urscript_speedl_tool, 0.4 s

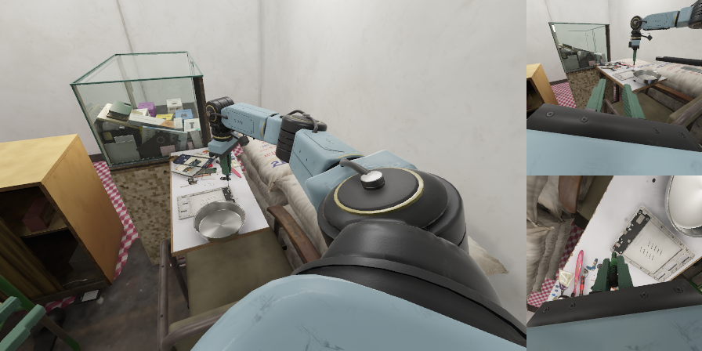R -127 430 660, -1 100 0, -37 0 -93, 12. L -363 362 165, 18 0 98, 95 26 -18, 30. Camera 1235, 0 57 82, 100 0 0

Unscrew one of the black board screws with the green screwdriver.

speedl(in_tool([-0.002, 0.000, 0.009, 0.00, 0.00, 0.00]), a=5) # right
rq_move(254) # right
speedl(in_tool([0.000, 0.000, 0.000, 0.00, 0.00, 0.00]), a=5) # left
rq_move(184) # left
